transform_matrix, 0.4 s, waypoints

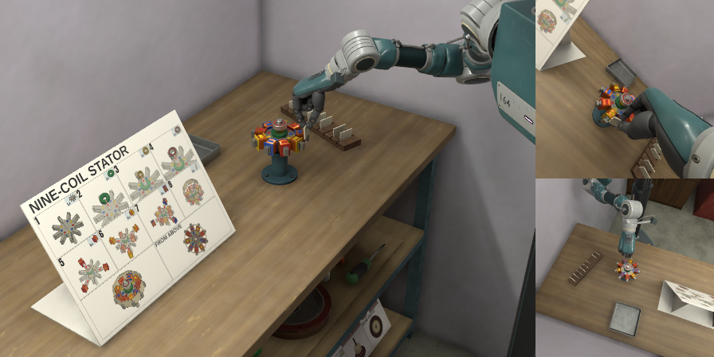R 337 -434 961, 3 -2 -100, 78 -63 4, 0, tips 15 42 124, 16 55 125, 6 45 64, -10 42 58, -22 41 52. Base. Camera 895 1049 1858, -25 -80 -55, -95 30 -1
matrix: 0.630 0.776 0.032 0.337 0.776 -0.630 -0.020 -0.434 0.005 0.038 -0.999 0.961; gripper: 0.000; thumb: 0.015 0.042 0.124; index: 0.016 0.055 0.125; middle: 0.006 0.045 0.064; ring: -0.010 0.042 0.058; little: -0.022 0.041 0.052
base: 0.000 0.000 0.000

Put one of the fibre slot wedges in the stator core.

matrix: 0.626 0.778 0.055 0.339 0.780 -0.624 -0.049 -0.435 -0.004 0.074 -0.997 0.959; thumb: 0.016 0.048 0.122; index: 0.017 0.048 0.123; ring: -0.011 0.042 0.058; little: -0.021 0.040 0.053
